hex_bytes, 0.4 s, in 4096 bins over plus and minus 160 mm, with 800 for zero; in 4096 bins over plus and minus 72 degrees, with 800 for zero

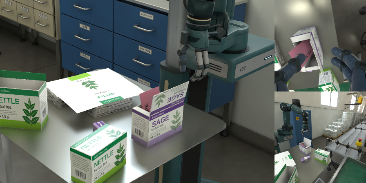R 154 470 1105, -6 100 3, 53 6 -84, 41, tips 0 -31 122, 10 24 123, -10 24 123. Camera 666, 1 43 90, 100 -3 0

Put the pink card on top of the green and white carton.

74670880B845842BAEC1780083E7F68007DE7FA8007DE7FA
